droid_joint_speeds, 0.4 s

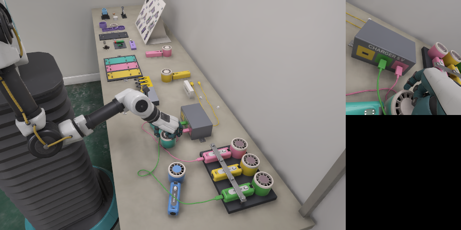R joints -1 14 104 -2 -69 37, 444 -335 43, 5 9 -99, 87 -50 0, 45, tips 15 6 122, 15 88 123, 6 44 68, -10 40 60, -22 40 55. Torso joints 410. Base. Camera 106 -903 729, 40 64 -66, 85 -52 1

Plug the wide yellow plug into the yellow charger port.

[0.02, 0.05, 0.16, 0.05, -0.18, 0.00, 0.53, -0.002, 0.000, -0.001, 0.000, 0.000, 0.000, 0.000, -0.003, 0.012, 0.000, 0.000, 0.007, 0.000, 0.000, 0.003, 0.000, 0.000, 0.000, 0.000]
